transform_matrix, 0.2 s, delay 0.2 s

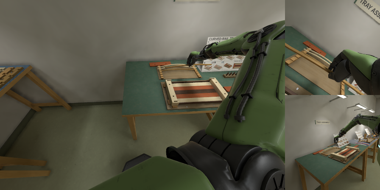R 576 -620 171, 16 -5 -99, 94 -29 17, 3, tips 15 38 124, 24 56 126, 6 56 126, -10 38 58. Base. Head -23 52. Camera 121 -30 603, 57 -24 -78, -39 -92 0
matrix: 0.299 0.941 0.160 0.576 0.954 -0.294 -0.052 -0.620 -0.002 0.168 -0.986 0.171; gripper: 0.003; thumb: 0.015 0.038 0.124; index: 0.024 0.056 0.126; middle: 0.006 0.056 0.126; ring: -0.010 0.038 0.058
base: 0.000 0.000 0.000
head: -0.399 0.899

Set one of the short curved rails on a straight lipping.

matrix: 0.307 0.941 0.141 0.562 0.952 -0.302 -0.053 -0.624 -0.008 0.150 -0.989 0.153; gripper: 0.000; thumb: 0.017 0.052 0.119; index: 0.022 0.048 0.123; middle: 0.006 0.049 0.122
